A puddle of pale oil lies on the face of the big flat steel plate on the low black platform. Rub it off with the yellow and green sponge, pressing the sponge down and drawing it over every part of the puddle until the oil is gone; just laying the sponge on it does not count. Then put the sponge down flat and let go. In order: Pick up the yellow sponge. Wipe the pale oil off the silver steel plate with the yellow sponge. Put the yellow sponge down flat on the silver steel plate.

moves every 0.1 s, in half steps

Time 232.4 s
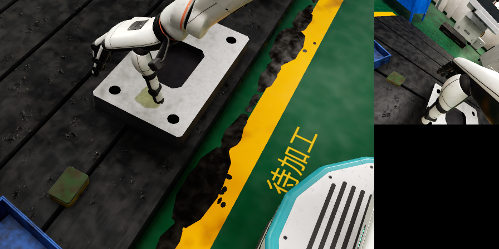C553 R485697430500600500413500548136t521485675i530648677m506649678r482650673l460647646e572558375

R500498500
R496506496t500504501i500495501m500495500r500495500l500497502
R492516492498500502500
R485530485498500504500t500504501i500495501m500495500r500495500
R477536481498498506500t500505501m500499500r500497500l500498501
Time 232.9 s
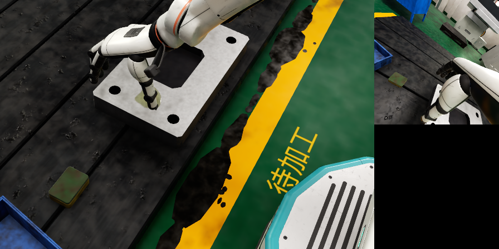C553 R482702427499600499412500548133t521489676i530643678m506644678r482644673l460644648e570561376

R475544477498498504500t500502500i500499500m500499500r500499500l500501500
R467554474498500506500t500504501i500499500m500499500r500499500l500499501
R460568468496500506500t500499500m500498500
R456576464496498506500
R454580462496498508500
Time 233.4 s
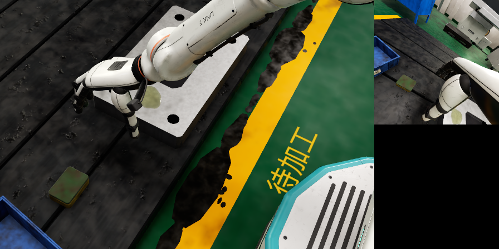C553 R472721418495600495412498547130t521491677i530641678m506642678r482643673l460642648e560574377

R454578462498500508500i500501500
R454578464498500508500
R454578464496498508500
R456578462496498508500
R458568464496500510500
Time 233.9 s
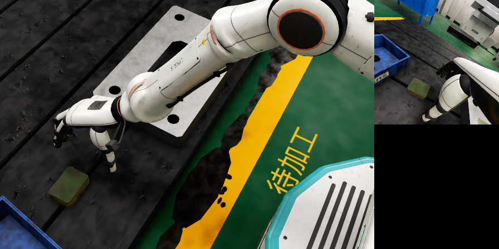C553 R459743407491599490411496546130t521491677i530642678m506642678r482643673l460642648e550596375

R463558470496500510500
R473544479
R481528487498500506500
R488512493
hold
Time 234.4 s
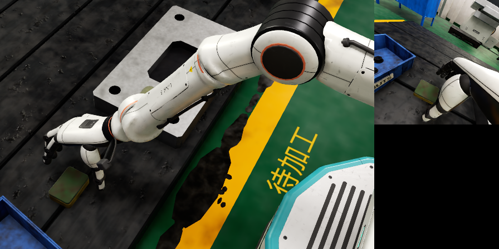C553 R453752403487598488411494546130t521491677i530642678m506642678r482643673l460642648e547608373

hold
R502498500500500502500
hold
hold
hold
